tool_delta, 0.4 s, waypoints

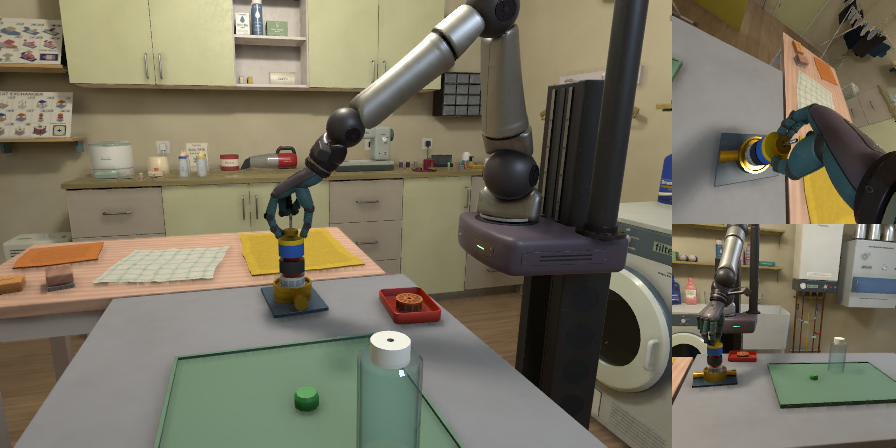R -93 213 867, 1 100 0, -99 1 16, 36, tips 15 21 124, 24 72 125, 6 72 125, -10 41 66, -21 39 60. Base. Camera 1187, 0 22 97, 100 0 0

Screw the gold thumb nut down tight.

R499501499499500444501t500500500i500501500m500500500r500500500l500500500 B500500500
